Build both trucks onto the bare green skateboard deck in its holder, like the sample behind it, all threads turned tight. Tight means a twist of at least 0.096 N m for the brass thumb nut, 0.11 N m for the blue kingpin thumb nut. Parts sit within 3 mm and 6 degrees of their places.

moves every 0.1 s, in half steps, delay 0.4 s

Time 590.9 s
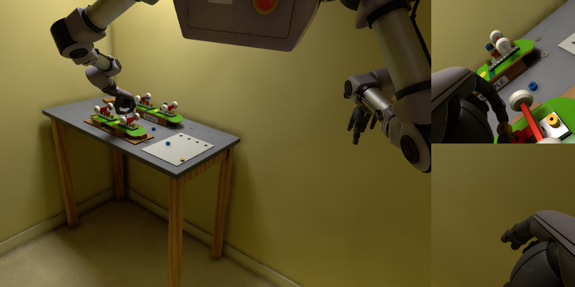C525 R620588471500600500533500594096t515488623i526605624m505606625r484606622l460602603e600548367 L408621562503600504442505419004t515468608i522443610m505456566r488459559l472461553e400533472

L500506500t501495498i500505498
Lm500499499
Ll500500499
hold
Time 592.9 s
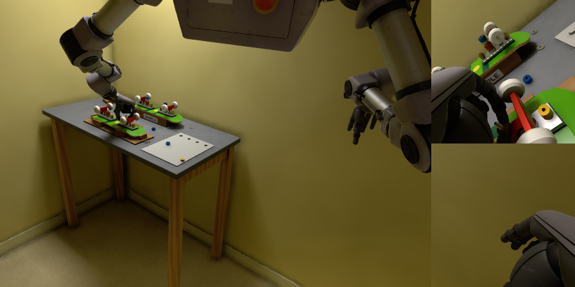C525 R620588471500600500533500594096t515488623i526605624m505606625r484606622l460602603e600548367 L408627562503600504442505419003t515468608i522443610m505456566r488458559l472461553e404538474

hold
Lt500501500i500499500
Li500499500
Lt500505500i500495500
Lt501506500i501491499m500500504r500501503l500501503
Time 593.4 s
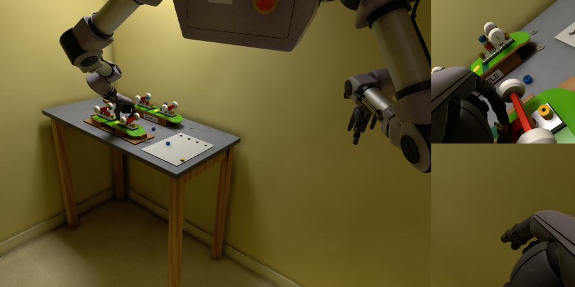C525 R620588471500600500533500594096t515488623i526605624m505606625r484606622l460602603e600548367 L408627562503600504442505419005t515469608i522442610m505456566r488458559l472461553e404538474

Lt501504500i501493499m500500506r500501505l500501504
Lt501500500i500497500m500500506r500501505l500501504
L500484500t500499500m500500504r500501504l500501503
L500458500l500501502
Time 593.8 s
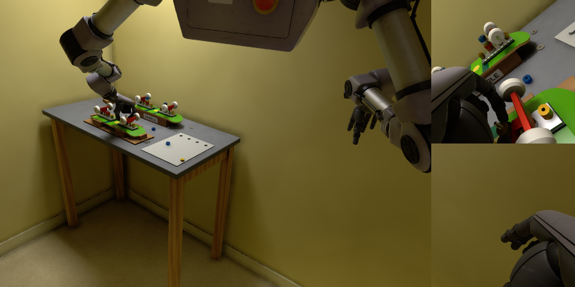C525 R620588471500600500533500594096t515488623i526605624m505606625r484606622l460602603e601548367 L408627562503600504442505419010t515472608i522438610m505456566r488458559l472461553e404538474

L500426498m500500501
L506402496l500500501
L528420478498500500500
L560472453
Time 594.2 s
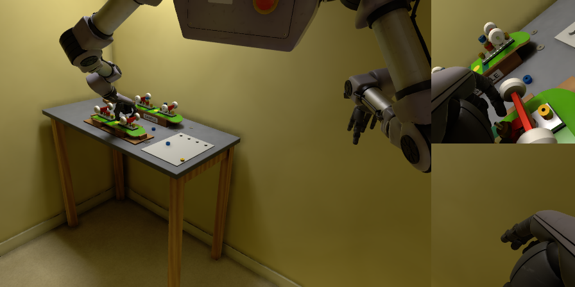C525 R620588471500600500533500594096t515488623i526605624m505606625r484606622l460602603e601548367 L408625562503600504442505419014t516474608i523433610m505457573r489460565l473462558e402535473

L587516431498502498500
L594530424
L590530428498500500500
L590530428
